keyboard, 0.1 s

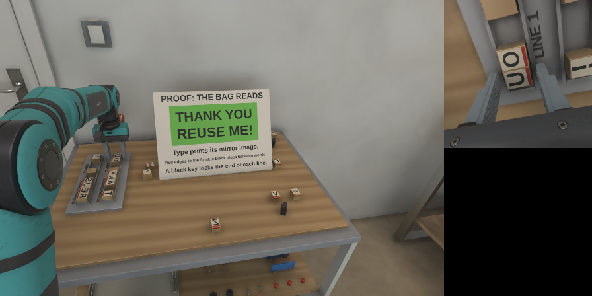R -361 580 789, 1 100 0, -98 0 -18, 43. Camera 631, 3 56 83, 100 -5 0

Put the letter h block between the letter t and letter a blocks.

> d9 r25 w2 e3
